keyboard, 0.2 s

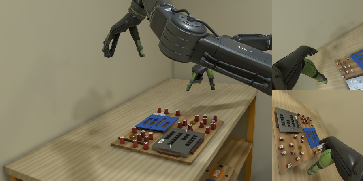R 265 355 1230, -8 99 9, -98 -7 -17, 72, tips 15 -12 123, 15 105 124, 6 44 75, -10 40 66, -22 39 60. L -43 147 979, 0 100 0, 91 0 -41, 96, tips 15 12 123, 21 -106 124, 4 -106 125, -13 -107 122, -28 -104 102. Base. Camera 515, -1 27 96, 100 5 0

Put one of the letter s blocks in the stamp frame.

R> d12 f7 s9 k4 e2 l3 x1
